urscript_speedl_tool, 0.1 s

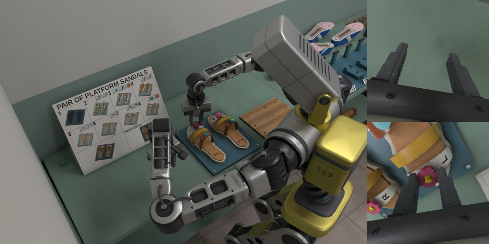R 29 971 987, 0 100 0, -98 0 -21, 27. L -88 960 744, 0 100 0, -77 0 -63, 56. Base. Camera 1060, -2 70 72, 100 3 0

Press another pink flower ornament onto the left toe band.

speedl(in_tool([0.002, 0.003, 0.048, -0.01, -0.04, 0.00]), a=5) # right
rq_move(254) # right
speedl(in_tool([0.000, 0.000, 0.000, 0.00, 0.00, 0.00]), a=5) # left
rq_move(124) # left
set_base([0.000, 0.000, 0.00])
